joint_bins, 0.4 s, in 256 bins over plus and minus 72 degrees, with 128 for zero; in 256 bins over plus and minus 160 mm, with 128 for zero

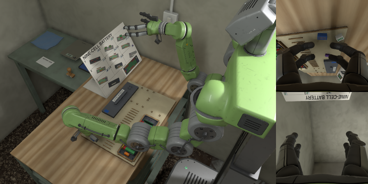R joints -4 -6 58 110 147 97 61, 612 -181 459, 98 0 -18, 0 100 0, 126, tips 18 -74 147, 18 74 147, -18 74 147, -18 -74 147. L joints 16 23 36 44 143 143 -76, 596 257 56, -6 -34 -94, 99 -16 0, 36, tips 18 26 131, 18 -26 131, -18 -26 131, -18 26 131. Torso joints 724. Base. Camera 51 703 1120, 35 -57 -75, -85 -52 0

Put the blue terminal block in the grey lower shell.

128 128 128 128 128 128 128 255 128 128 128 128 128 128 128 128 128 128 128 128 128 129 123 129 132 122 131 73 128 128 128 128 128 128 128 128 128 128 128 128 128 128 128 128
